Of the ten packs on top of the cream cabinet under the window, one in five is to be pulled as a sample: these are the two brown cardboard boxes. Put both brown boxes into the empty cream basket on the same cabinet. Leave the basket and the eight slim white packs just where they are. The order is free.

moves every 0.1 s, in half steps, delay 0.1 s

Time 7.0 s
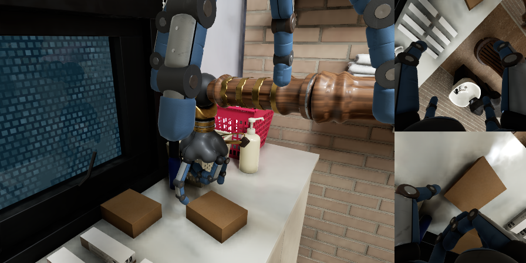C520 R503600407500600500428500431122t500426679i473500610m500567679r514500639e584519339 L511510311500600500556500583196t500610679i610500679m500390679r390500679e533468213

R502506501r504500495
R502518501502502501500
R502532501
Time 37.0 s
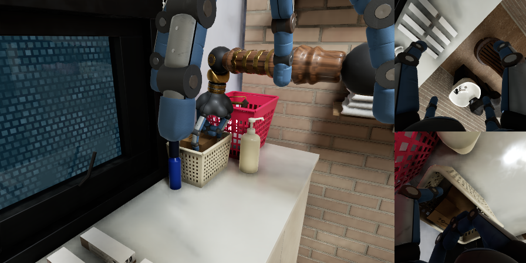C520 R510585464489599508442500418128t500432679i474500610m500580679r515500640e589513380 L511510311500600500556500583196t500610679i610500679m500390679r390500679e533468213

R506482501
R508462502500498500500
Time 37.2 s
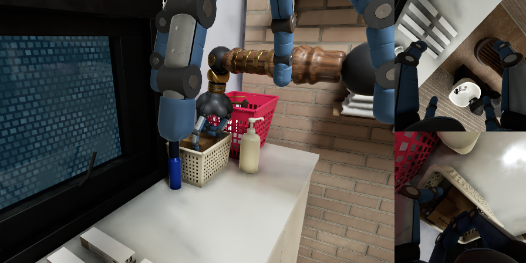C520 R510585464489599508442500418128t500432679i474500610m500580679r515500640e589513380 L511510311500600500556500583196t500610679i610500679m500390679r390500679e533468213

R513438500
R517418497
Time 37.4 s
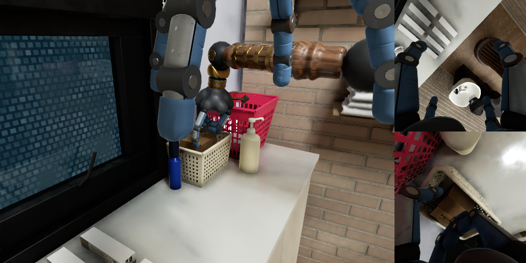C520 R511580465489599508443500418128t500432679i474500610m500580679r515500640e589511380 L511510311500600500556500583196t500610679i610500679m500390679r390500679e533468213

R525404494
R536398495
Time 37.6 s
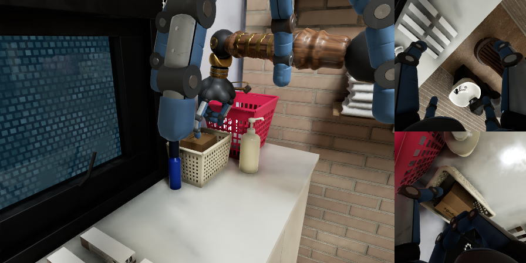C520 R512570464488599508443500418128t500432679i474500610m500580679r515500640e589507378 L511510311500600500556500583196t500610679i610500679m500390679r390500679e533468213

R549402494
R561412493
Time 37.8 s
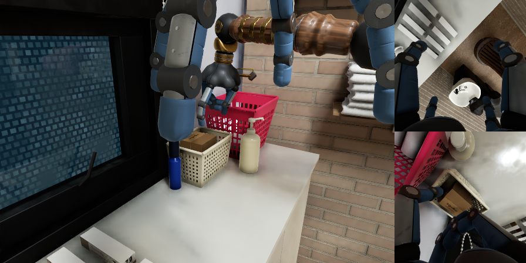C520 R516559464488599508443500418128t500432679i474500610m500580679r515500640e588500375 L511510311500600500556500583196t500610679i610500679m500390679r390500679e533468212

R568432492
R568452492
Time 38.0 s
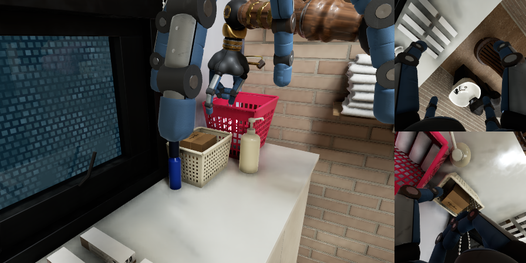C520 R525549463488599508443500418128t500432679i474500610m500580679r515500640e588492368 L511510311500600500556500583196t500610679i610500679m500390679r390500679e533468213

R554472493
R537486496
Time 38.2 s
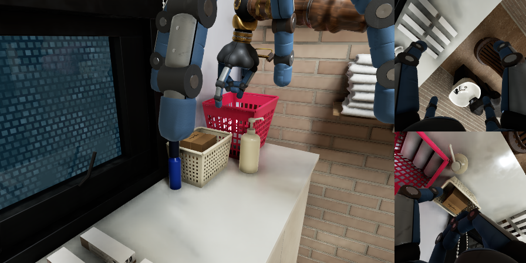C520 R530546462488599508443500418128t500432679i474500610m500580679r515500640e588491366 L511510311500600500556500583196t500610679i610500679m500390679r390500679e533468213

R521494501
hold
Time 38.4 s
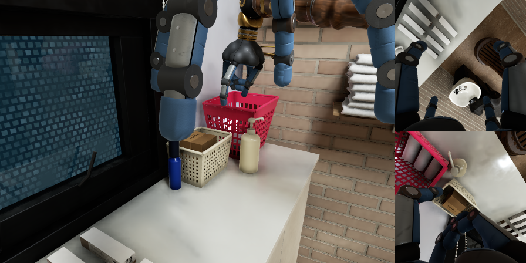C520 R533544462488599508443500418128t500432679i474500610m500580679r515500640e588489363 L511510311500600500556500583196t500610679i610500679m500390679r390500679e533468213

hold
R504500500
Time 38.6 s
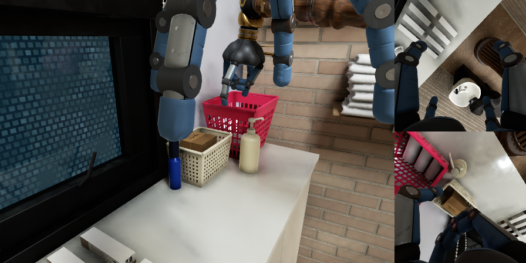C520 R533545462489599508443500418128t500432679i474500610m500580679r515500640e588489364 L511510311500600500556500583196t500610679i610500679m500390679r390500679e533468213

hold
hold
hold
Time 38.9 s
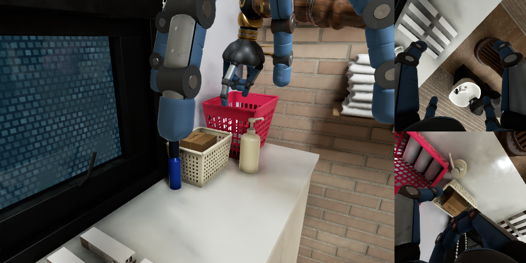C520 R533545462489599508443500418128t500432679i474500610m500580679r515500640e588489364 L511510311500600500556500583196t500610679i610500679m500390679r390500679e533468213

hold
hold
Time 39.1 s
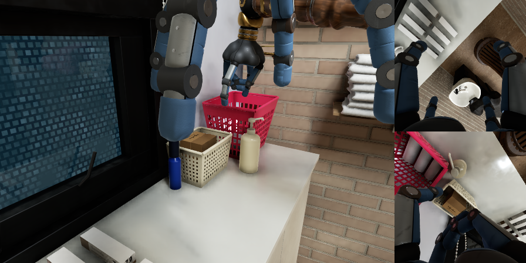C520 R533545462489599508443500418128t500432679i474500610m500580679r515500640e588489363 L511510311500600500556500583196t500610679i610500679m500390679r390500679e533468213

hold
hold
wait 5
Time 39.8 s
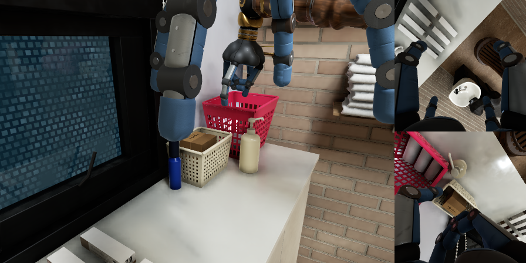C520 R533545462489599508443500418128t500432679i474500610m500580679r515500640e588490364 L511510311500600500556500583196t500610679i610500679m500390679r390500679e533468213

hold
hold
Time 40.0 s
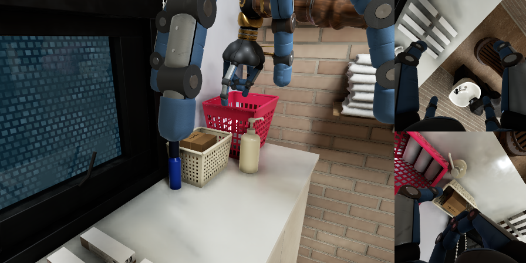C520 R533545462489599508443500418128t500432679i474500610m500580679r515500640e588490364 L511510311500600500556500583196t500610679i610500679m500390679r390500679e533468213

done
